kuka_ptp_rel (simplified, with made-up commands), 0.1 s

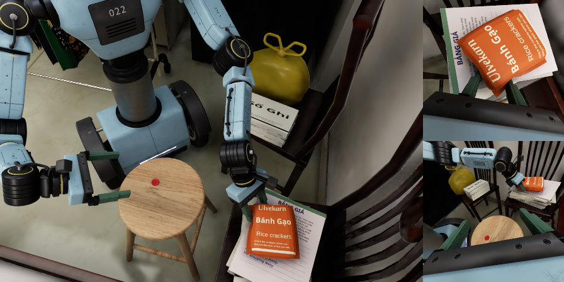R joints 24 33 -8 98 -83 84 -59, 461 -178 709, 13 90 -41, 99 -13 3, 110. L joints 65 6 -72 43 38 -61 55, 681 116 561, 52 8 -85, 19 -98 2, 50. Torso joints 20. Camera 874 -159 1387, -47 29 -83, 51 86 1

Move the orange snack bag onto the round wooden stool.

L: PTP_REL {A1 -0.16, A2 0.22, A3 -0.05, A4 0.44, A5 -0.16, A6 -0.04, A7 0.25}
L: GRIP(40.5)
